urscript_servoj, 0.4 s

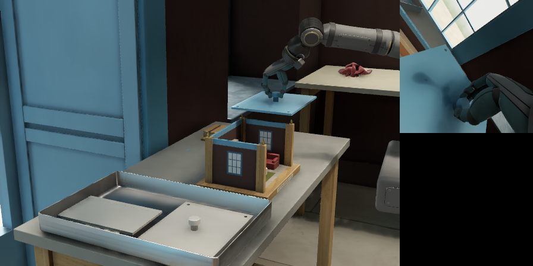R joints 87 82 101 105 -104 68 23, 508 -221 209, -2 -21 -98, 100 -8 0, 19, tips 12 23 104, 17 53 105, 4 55 105. Torso joints 560. Base. Camera 105 1272 538, 38 -88 -28, -92 -40 0
servoj([1.5255, 1.4237, 1.7559, 1.8344, -1.8177, 1.1939, 0.4026])
rq_move(196)
set_thumb([0.012, 0.023, 0.104])
set_index([0.017, 0.053, 0.105])
set_middle([0.004, 0.055, 0.105])
set_torso([0.560])
set_base([0.000, 0.000, 0.0000])

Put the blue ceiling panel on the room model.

servoj([1.3223, 1.3505, 1.7451, 1.9732, -1.8821, 1.3034, 0.7517])
rq_move(244)
set_thumb([0.013, 0.037, 0.100])
set_index([0.017, 0.044, 0.102])
set_middle([0.004, 0.049, 0.103])
